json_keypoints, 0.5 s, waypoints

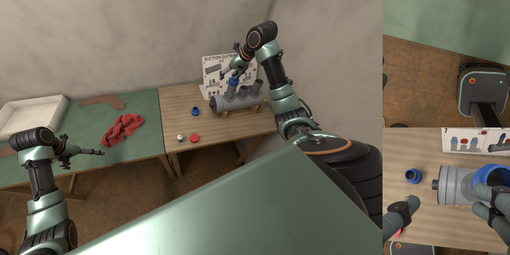R 564 -436 319, 43 1 -90, -7 -100 -4, 56, tips 0 -37 145, 12 36 146, -12 36 146. L 519 350 120, 9 0 -100, 0 -100 0, 126, tips 0 75 145, 12 -74 147, -12 -74 147. Base. Head -24 56. Camera 117 -30 714, 51 -23 -83, -41 -91 0
{"right": {"points": [512.8, -436.9, 427.8, 566.6, -397.7, 320.9, 561.3, -473.9, 317.6], "thumb": [0.0, -37.3, 145.3], "index": [11.5, 36.2, 146.2], "middle": [-11.5, 36.1, 146.4]}, "left": {"points": [508.7, 349.9, 239.9, 519.1, 277.0, 120.2, 519.1, 423.1, 120.4], "thumb": [0.0, 75.1, 145.4], "index": [11.5, -74.1, 146.5], "middle": [-11.5, -74.1, 146.5]}, "base": [0.0, 0.0, 0.000], "head": [-0.420, 0.981]}

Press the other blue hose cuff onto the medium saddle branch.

{"right": {"points": [580.2, -346.1, 277.8, 617.4, -296.0, 168.5, 619.3, -371.6, 160.9], "thumb": [0.0, -37.7, 145.3], "index": [11.5, 36.5, 146.3], "middle": [-11.5, 35.7, 146.4]}, "left": {"points": [509.8, 350.4, 238.8, 520.1, 277.3, 119.2, 520.1, 423.4, 119.2]}, "base": [0.1, 0.0, 0.000]}
